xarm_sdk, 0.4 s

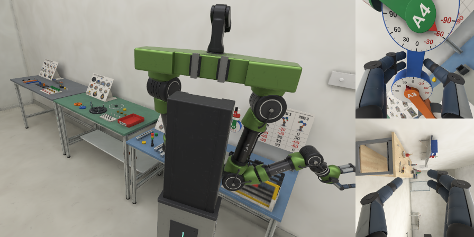R 181 -660 1258, 22 -97 -7, 2 -7 100, 50, tips 0 -34 145, 12 33 147, -12 33 147. L 703 -31 1126, 96 -28 0, -13 -48 -87, 35, tips 0 26 145, 12 -25 147, -12 -25 147. Base. Camera -802 -149 1842, 86 29 -41, 34 -94 6
right.set_servo_cartesian([181.5, -660.1, 1258.4, 94.2, 0.2, 12.5])
right.set_gripper_position(334)
right.move_thumb(0.0, -33.7, 145.3)
right.move_index(11.5, 33.0, 146.6)
right.move_middle(-11.5, 33.0, 146.6)
left.set_servo_cartesian([702.9, -30.9, 1125.6, -89.7, -29.9, -106.2])
left.set_gripper_position(233)
left.move_thumb(0.0, 26.5, 145.4)
left.move_index(11.5, -25.1, 146.6)
left.move_middle(-11.5, -25.1, 146.6)
base.move(0.0, 0.0, 0.0)

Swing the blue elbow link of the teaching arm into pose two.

right.set_servo_cartesian([181.4, -660.1, 1258.4, 94.2, 0.2, 12.5])
right.set_gripper_position(335)
right.move_thumb(0.0, -34.0, 145.3)
right.move_index(11.5, 33.3, 146.6)
right.move_middle(-11.5, 33.3, 146.6)
left.set_servo_cartesian([702.9, -31.0, 1125.5, -89.7, -29.9, -106.2])
left.set_gripper_position(71)
left.move_thumb(0.0, 3.8, 137.8)
left.move_index(11.5, -7.0, 141.5)
left.move_middle(-11.5, -7.0, 141.5)
base.move(0.0, -0.1, 0.0)
